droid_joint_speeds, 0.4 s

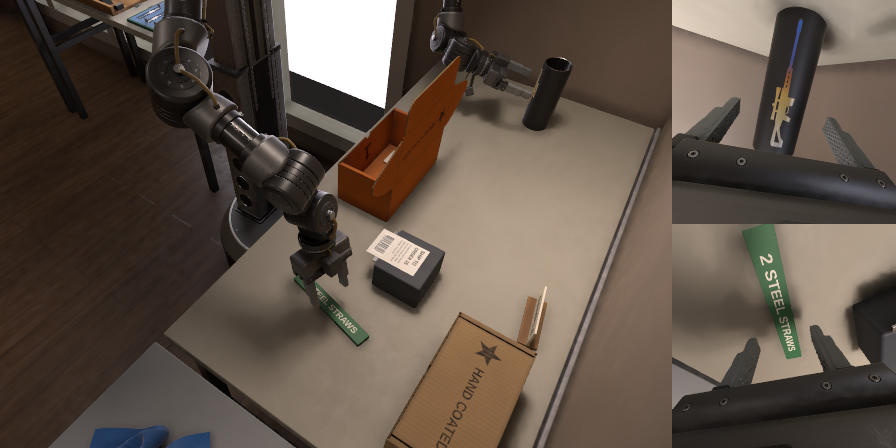R joints 50 52 -71 63 -53 -18 106, 551 -526 70, 23 -6 -97, 27 96 0, 64. L joints 53 29 -121 74 59 -65 79, 647 322 131, 91 32 -27, -33 94 0, 106. Torso joints 893. Base. Camera 840 -954 884, -35 54 -76, 83 55 1

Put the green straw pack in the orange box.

[-0.05, -0.12, -0.16, -0.27, 0.23, 0.13, -0.10, 0.41, 0.01, 0.00, -0.01, 0.01, 0.02, -0.01, -0.01, 0.04, -0.001, 0.000, 0.000, 0.000]
